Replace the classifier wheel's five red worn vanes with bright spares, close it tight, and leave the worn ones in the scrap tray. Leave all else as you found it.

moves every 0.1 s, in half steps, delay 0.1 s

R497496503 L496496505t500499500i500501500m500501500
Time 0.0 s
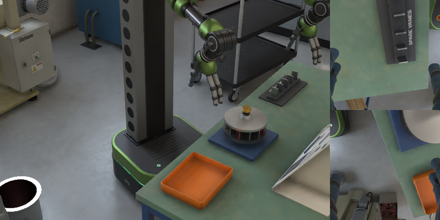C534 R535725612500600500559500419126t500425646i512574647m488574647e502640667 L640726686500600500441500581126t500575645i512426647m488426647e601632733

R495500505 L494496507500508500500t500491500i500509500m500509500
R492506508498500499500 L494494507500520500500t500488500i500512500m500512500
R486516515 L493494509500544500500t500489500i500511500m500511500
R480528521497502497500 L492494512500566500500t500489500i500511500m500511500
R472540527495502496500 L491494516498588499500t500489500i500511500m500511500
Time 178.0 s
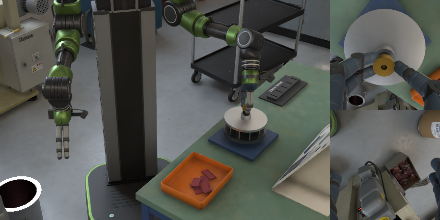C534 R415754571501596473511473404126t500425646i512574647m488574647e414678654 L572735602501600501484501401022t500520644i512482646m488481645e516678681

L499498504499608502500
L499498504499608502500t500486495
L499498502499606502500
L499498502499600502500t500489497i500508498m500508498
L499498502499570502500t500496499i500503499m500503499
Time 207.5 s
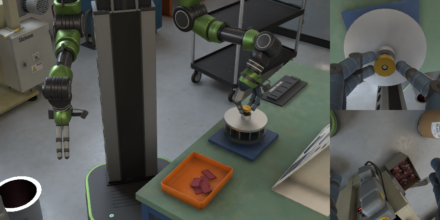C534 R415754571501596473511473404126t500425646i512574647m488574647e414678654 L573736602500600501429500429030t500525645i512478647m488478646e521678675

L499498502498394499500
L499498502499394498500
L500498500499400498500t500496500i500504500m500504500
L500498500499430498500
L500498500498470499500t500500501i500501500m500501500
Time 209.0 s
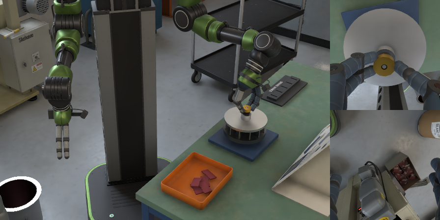C534 R415754571501596473511473404126t500425646i512574647m488574647e414678654 L572736602501600500415501448022t500521645i512481646m488481646e525678672

L499498502502476501500t500502500i500498500m500498500
L499500502500434500500t500503500i500496500m500497500
L499500502500406500500t500502500m500497500
L499498502498396499500
L499498502498394499500
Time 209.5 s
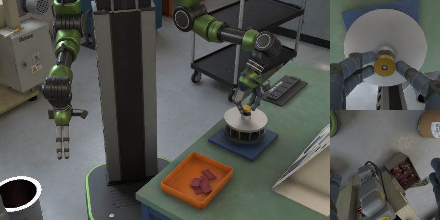C534 R415754571501596473511473404126t500425646i512574647m488574647e414678654 L572736602501600501424501435029t500524645i512478647m488478646e523678673

L499498502498394499500
L499498502498394499500i500499500
L500498500498400499500t500497501i500503500m500503500
L498498499498430499500t500493498i500506498m500506498
L498498499499470498500t500482493i500516495m500515495
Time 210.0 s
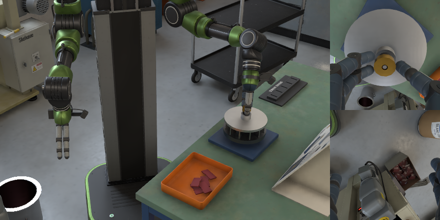C534 R415754571501596473511473404126t500425646i512574647m488574647e414678654 L573736602500600501493501400030t500524645i512477647m488477646e514678682

L497500503499524498500t500472486i500523491m500522491
L499500504500568500500t500478491i500517494m500516495
L499498504500594500500t500484494i500513496m500511497
L499498502500606500500
L499498502500608500500t500485495m500510497
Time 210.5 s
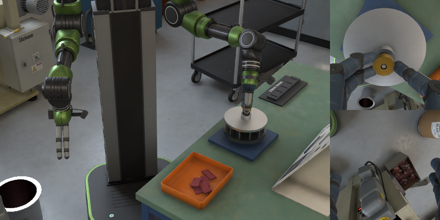C534 R415754571501596473511473404126t500425646i512574647m488574647e414678654 L572736602501600501470501405022t500520644i512481646m488482645e517678679

L499498502499608502500t500486495m500510497
L501498502499608502500
L501498502499602502500t500490496i500509497m500507498
L499498502499574502500t500496499i500503499m500502499
L499498502499534502500t500501500i500499500m500499500
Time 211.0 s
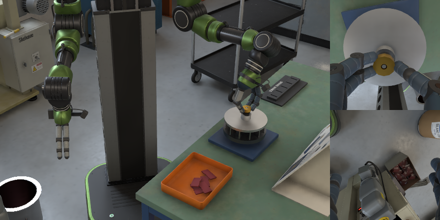C534 R415754571501596473511473404126t500425646i512574647m488574647e414678654 L572736603501600500415501447022t500521644i512481646m488482645e524678672

L500498500499478502500t500502500i500498500m500498500
L500500500500434500500t500502500i500497500m500497500
L499500502500406500500m500498500
L499498502500398500500
L499498502498394499500
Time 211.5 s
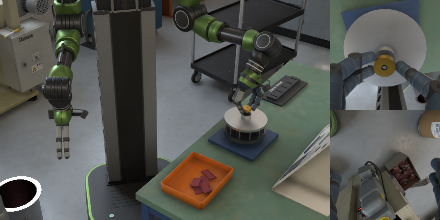C534 R415754571501596473511473404126t500425646i512574647m488574647e414678654 L572736602501600501424501435028t500523644i512478646m488478646e523678673

L499498502498394499500i500499500m500499500
L499500502498394499500t500501500i500498500m500498500
L499498502498400499500t500498501i500503501m500502501
L499498502498430499500t500498500i500503500m500502500
L498498501499470498500t500487496i500511497m500510498
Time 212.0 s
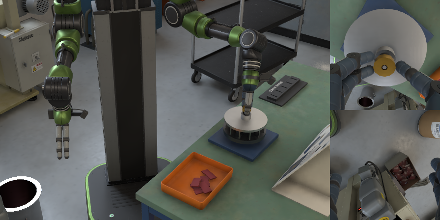C534 R415754571501596473511473404126t500425646i512574647m488574647e414678654 L573736602500600501493501400030t500524645i512476646m488477646e515678682

L498500501499524498500t500498500i500502500m500502500
L499500502500568500500t500495499i500505499m500504499
L499498502500594500500t500487496i500510497m500509497
L499500502500604500500t500481493i500515495m500513496
L499498502500608500500t500484494i500512496m500511497
